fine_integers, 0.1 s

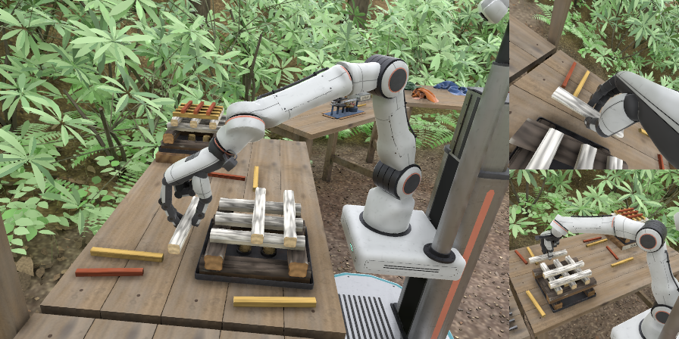R 673 304 97, 0 0 -100, 100 -4 0, 20, tips 22 45 176, 33 87 178, 9 87 178, -14 58 85, -30 57 76. Base. Camera 493 1058 600, 2 -91 -42, -100 -5 6
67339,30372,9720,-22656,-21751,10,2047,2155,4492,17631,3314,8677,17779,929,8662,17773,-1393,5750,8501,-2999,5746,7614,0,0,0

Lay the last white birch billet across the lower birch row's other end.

64250,30118,13848,-22446,-21841,109,551,2306,6392,17028,3151,7618,17456,864,7602,17354,-1428,5833,8157,-2981,5823,7355,0,2,0
